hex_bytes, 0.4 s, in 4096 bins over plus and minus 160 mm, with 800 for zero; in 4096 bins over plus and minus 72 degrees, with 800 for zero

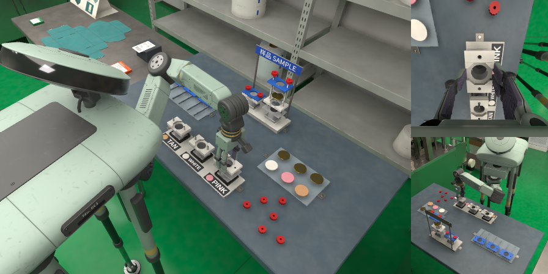R 78 797 631, 0 100 0, -74 0 -67, 53. Base. Camera 899, 0 73 68, 100 0 0

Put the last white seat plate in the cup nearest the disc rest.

8027FE8708008008009EA800800800
